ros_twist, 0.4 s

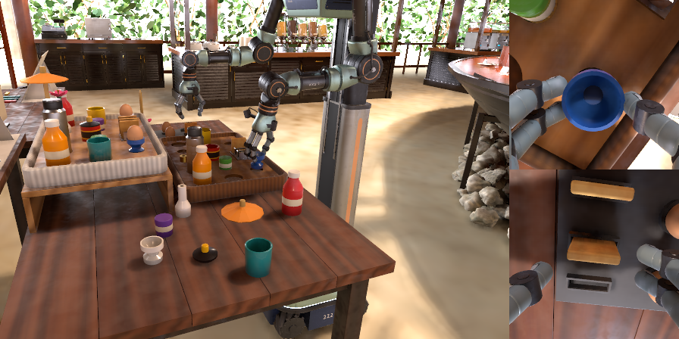R 445 -351 864, 0 0 -100, 98 19 0, 68, tips 0 -43 145, 12 42 147, -12 42 146. L 338 188 848, 10 -18 -98, -87 -50 0, 42, tips 0 30 145, 12 -29 146, -12 -29 146. Base. Camera 781 1272 1259, -34 -86 -37, -93 36 3

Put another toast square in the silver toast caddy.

right_twist: {linear: {x: 0.000, y: 0.002, z: -0.081}, angular: {x: 0.00, y: 0.00, z: 0.00}}
right_gripper: {position: 0.068}
right_thumb: {thumb_x: 0.000, thumb_y: 0.000, thumb_z: 0.000}
right_index: {index_x: 0.000, index_y: 0.000, index_z: 0.000}
right_middle: {middle_x: 0.000, middle_y: 0.000, middle_z: 0.000}
left_twist: {linear: {x: 0.000, y: 0.000, z: 0.000}, angular: {x: 0.00, y: 0.00, z: 0.00}}
left_gripper: {position: 0.027}
left_thumb: {thumb_x: 0.000, thumb_y: 0.000, thumb_z: 0.000}
left_index: {index_x: 0.000, index_y: 0.000, index_z: 0.000}
left_middle: {middle_x: 0.000, middle_y: 0.000, middle_z: 0.000}
cmd_vel: {linear: {x: 0.000, y: 0.000}, angular: {z: 0.000}}
